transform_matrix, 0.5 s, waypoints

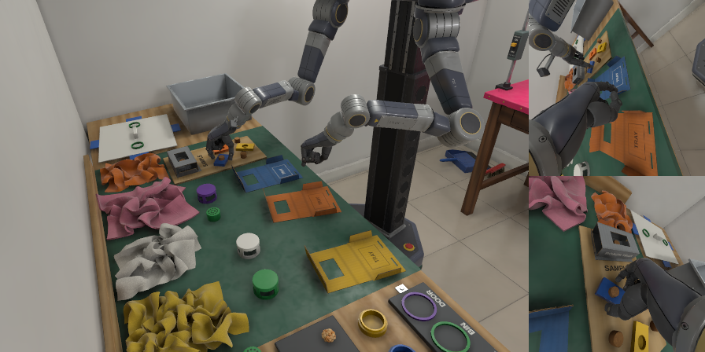R 609 -206 850, 0 0 -100, 65 -76 0, 32, tips 15 15 124, 15 79 125, 6 44 74, -10 40 66, -21 39 60. L 473 133 893, 25 9 -96, -8 99 7, 0, tips 33 -78 95, 29 -110 121, 5 -40 64, -10 -37 59, -22 -38 54. Base. Camera 1137 825 1523, -47 -68 -56, -80 60 -6
right matrix: 0.760 0.650 0.003 0.609 0.650 -0.760 -0.004 -0.206 0.000 0.004 -1.000 0.850; gripper: 0.032; thumb: 0.015 0.015 0.124; index: 0.015 0.079 0.125; middle: 0.006 0.044 0.074; ring: -0.010 0.040 0.066; little: -0.021 0.039 0.060
left matrix: -0.965 -0.081 0.250 0.473 -0.061 0.994 0.089 0.133 -0.256 0.071 -0.964 0.893; gripper: 0.000; thumb: 0.033 -0.078 0.095; index: 0.029 -0.110 0.121; middle: 0.005 -0.040 0.064; ring: -0.010 -0.037 0.059; little: -0.022 -0.038 0.054
base: 0.000 0.000 0.000

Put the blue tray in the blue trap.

right matrix: 0.759 0.651 0.002 0.609 0.651 -0.759 -0.004 -0.206 -0.001 0.004 -1.000 0.843; gripper: 0.024; thumb: 0.015 0.020 0.124; index: 0.015 0.074 0.125
left thumb: 0.033 -0.078 0.094; middle: 0.005 -0.041 0.064; ring: -0.010 -0.038 0.059
